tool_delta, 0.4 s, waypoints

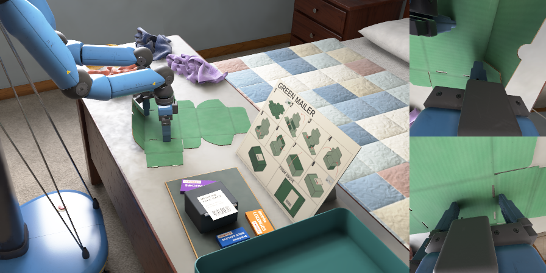R -136 1007 1498, 0 100 0, 12 0 -99, 94. L -218 997 1616, 1 100 -5, -99 0 -12, 0. Base. Camera 1022, 0 57 82, 100 -1 0

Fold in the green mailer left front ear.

R497501512500500498501 L433482472513514497500 B500500500
